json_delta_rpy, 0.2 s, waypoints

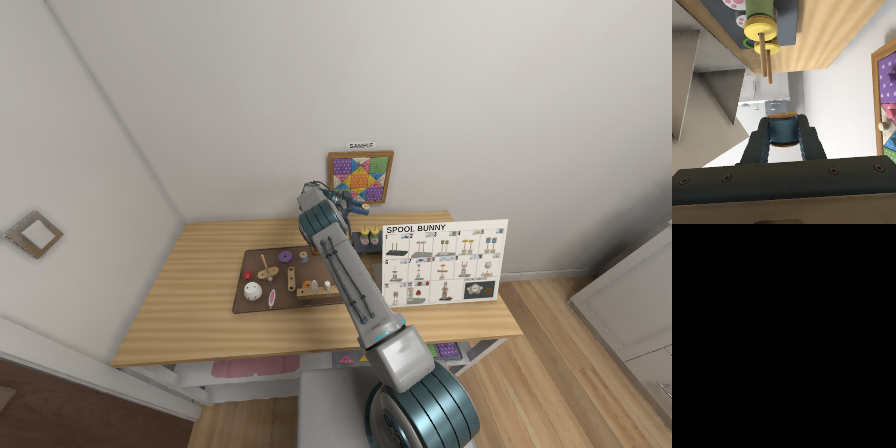R 717 -18 941, -2 -92 -38, 100 -2 -1, 29. Base. Camera 6 145 1562, 71 -5 -70, -7 -100 0

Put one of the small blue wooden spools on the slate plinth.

{"arm": {"position": {"x": -1.8, "y": -3.3, "z": -7.9}, "rotation": {"roll": -2.5, "pitch": -0.1, "yaw": 0.6}, "grip": 0.17}}
